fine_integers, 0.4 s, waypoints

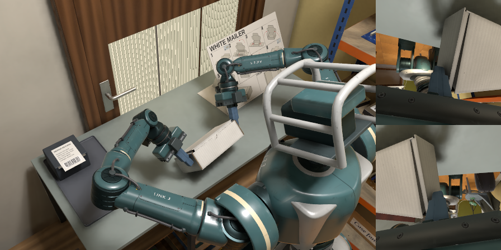R 402 -132 118, -61 26 -75, -10 -96 -26, 0. L 372 109 114, -54 -40 -74, 31 -91 26, 0. Base. Camera -208 584 1059, 54 -44 -72, -63 -78 1
40226,-13152,11762,-26993,54,9480,0,37179,10855,11410,26233,3039,-8801,0,0,0,0

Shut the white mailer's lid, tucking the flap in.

40201,-12683,11669,-27111,-73,8426,23,37392,10524,11436,26449,2818,-7791,9,2,0,3
